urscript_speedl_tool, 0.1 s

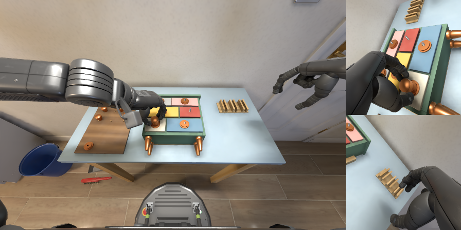R 344 240 248, 0 100 0, -33 0 94, 55, tips 15 12 125, 24 81 125, 6 82 125, -10 40 66, -22 39 59. L -66 334 234, -1 100 0, -73 -1 -68, 30, tips 15 -25 124, 23 -69 125, 7 -70 125, -10 -41 65, -22 -40 58. Base. Head 0 46. Camera 470, 0 80 60, 100 0 0

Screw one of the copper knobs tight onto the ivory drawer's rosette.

speedl(in_tool([0.000, 0.000, 0.000, 0.00, 0.00, 0.00]), a=5) # right
rq_move(110) # right
set_thumb([0.000, 0.000, 0.000]) # right
set_index([0.000, 0.000, 0.000]) # right
set_middle([0.000, 0.000, 0.000]) # right
set_ring([0.000, 0.000, 0.000]) # right
set_little([0.000, 0.000, 0.000]) # right
speedl(in_tool([0.006, -0.004, -0.005, -0.02, -0.02, -1.76]), a=5) # left
rq_move(175) # left
set_thumb([0.000, 0.000, 0.000]) # left
set_index([0.000, 0.000, 0.000]) # left
set_middle([0.000, 0.000, 0.000]) # left
set_ring([0.000, 0.000, 0.000]) # left
set_little([0.000, 0.000, 0.000]) # left
set_base([0.000, 0.000, 0.00])
set_head([0.00, 0.00])
